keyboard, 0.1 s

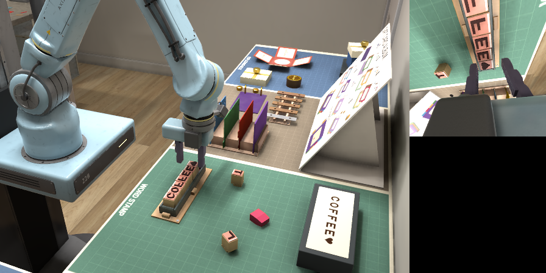R -13 509 741, 0 100 0, -94 0 35, 39. Camera 563, 0 52 86, 100 0 0

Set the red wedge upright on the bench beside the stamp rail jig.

> d9 r6 s8 k1 q3
